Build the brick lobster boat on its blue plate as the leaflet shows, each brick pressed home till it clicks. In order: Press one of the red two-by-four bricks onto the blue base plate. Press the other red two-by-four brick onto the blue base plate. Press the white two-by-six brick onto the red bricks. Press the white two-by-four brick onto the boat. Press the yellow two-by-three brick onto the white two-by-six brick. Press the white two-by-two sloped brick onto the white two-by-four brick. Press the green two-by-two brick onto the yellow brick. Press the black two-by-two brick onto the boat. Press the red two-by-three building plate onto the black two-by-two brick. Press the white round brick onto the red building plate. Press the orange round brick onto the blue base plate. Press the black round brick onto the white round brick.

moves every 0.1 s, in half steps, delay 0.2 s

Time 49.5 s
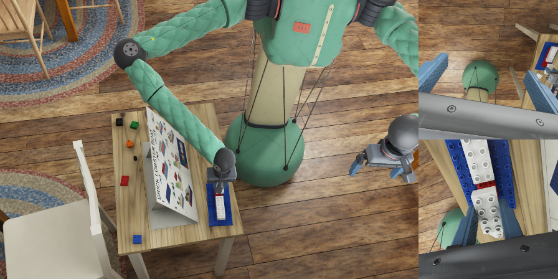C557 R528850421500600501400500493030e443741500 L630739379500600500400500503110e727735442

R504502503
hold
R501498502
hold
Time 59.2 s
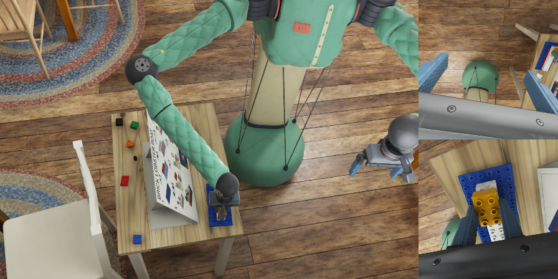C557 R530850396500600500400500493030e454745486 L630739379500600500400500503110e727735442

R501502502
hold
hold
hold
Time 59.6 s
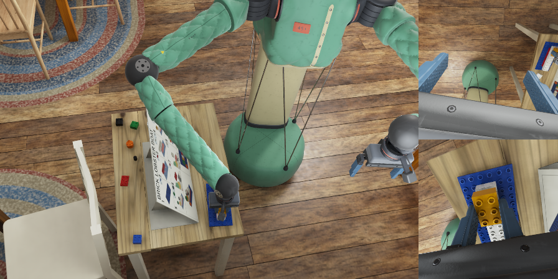C557 R530851396500600500400500493030e454746485 L631739378500600500400500503110e727735442

hold
hold
R502494504
hold
R501496502
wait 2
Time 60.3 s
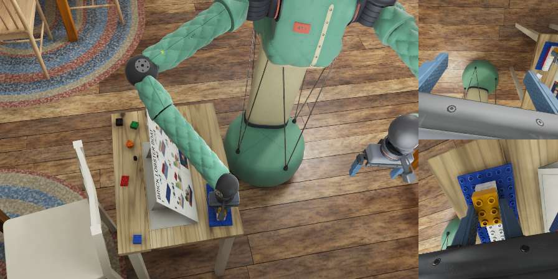C557 R529851396500600500400500493030e454746486 L631739379500600500400500503110e727735442

R501500502
R500504500
R500506500
R501504502
R502506504
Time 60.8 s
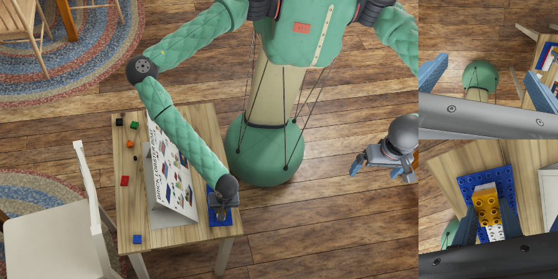C557 R529852396500600500400500493030e454747485 L631739379500600500400500503110e727735442

R502510504
R502514504
R502518504
R502518504
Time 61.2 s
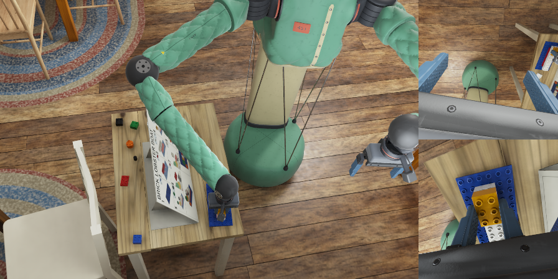C557 R529853396500600500400500493030e454747485 L631739379500600500400500503110e727735442

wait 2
R502506504
R502500504502500499513
R502498504
R502498504500500500500
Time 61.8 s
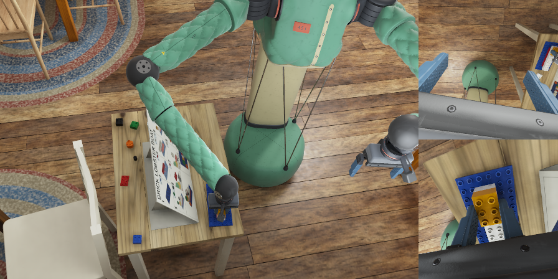C557 R529853396500600500400500493030e455747485 L631739379500600500400500503110e727735442

hold
R502492504
R502480504
R503468505500498500500e505490493
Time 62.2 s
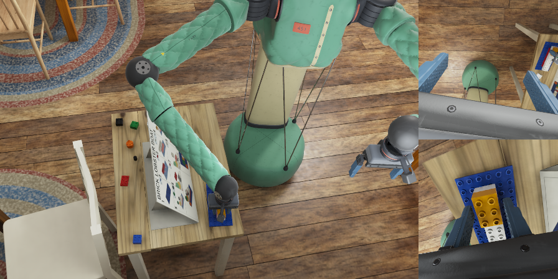C557 R529854396500600500400500493043e454747485 L630739378500600500400500503110e727735442

R502458520500488500500e496484502
R499456539500474500510e487484514
R496464564500458500500e475486529
R495476582500446500500e472488536
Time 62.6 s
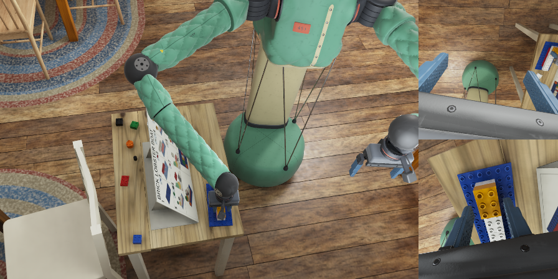C557 R529847398500600500401500487043e451743489 L631739378500600500400500503110e727735442

R497486588500440500500
R496490586502438499500
R497498583503438501500
R495502584501438502500
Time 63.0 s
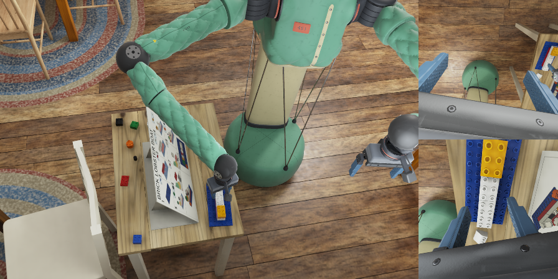C557 R528843413500600499411500454053e445740497 L630739379500600500400500503110e727735442

R496508582500438500500
R496514582502440499500e484502529
R498524576500442500500e487500523
R498532564500450500500
